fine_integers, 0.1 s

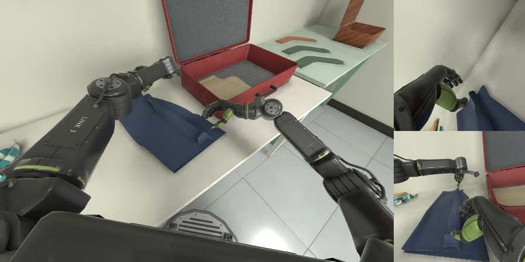R 477 21 90, -41 71 -57, 77 61 20, 40, tips 15 19 124, 21 74 125, 4 74 125, -13 75 122, -28 77 109. L 684 383 76, -19 55 -81, -70 -66 -28, 39, tips 14 -20 124, 21 -74 126, 4 -74 126, -13 -75 122, -28 -77 110. Base. Head 9 52. Camera 98 11 499, 61 9 -79, 15 -99 0
47686,2066,8971,-8843,-20941,-7152,4000,1457,1930,12416,2133,7420,12522,387,7439,12487,-1260,7471,12191,-2796,7686,10943,68390,38264,7583,-24393,9366,5407,3928,1449,-1975,12435,2134,-7404,12562,436,-7403,12557,-1263,-7457,12170,-2798,-7703,10959,0,0,0,1485,9006

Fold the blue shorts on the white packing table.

47796,1121,10828,-9368,-21787,-6765,4890,1457,1430,12416,2133,7920,12522,387,7939,12487,-1260,7971,12191,-2796,8186,10943,68890,37749,9388,-24949,9777,4622,4804,1549,-1475,12435,2134,-7804,12562,436,-7903,12557,-1261,-7821,12168,-2798,-8103,10959,-14,14,2,1481,9006
